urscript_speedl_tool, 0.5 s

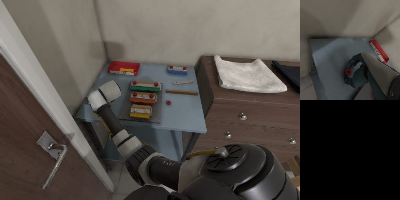R -219 592 521, 0 100 0, -48 0 87, 31, tips 15 23 124, 24 69 125, 6 70 125, -10 40 66, -21 39 59. Base. Head -39 44. Camera 611, 1 72 70, 100 -2 0

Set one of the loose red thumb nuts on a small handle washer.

speedl(in_tool([0.000, 0.000, 0.005, 0.00, 0.00, 0.00]), a=5)
rq_move(246)
set_thumb([0.004, 0.033, -0.010])
set_index([-0.002, -0.015, -0.005])
set_middle([0.000, -0.014, -0.005])
set_ring([0.000, -0.001, -0.004])
set_little([0.001, 0.000, -0.007])
set_base([0.000, 0.000, 0.000])
set_head([0.00, 0.00])
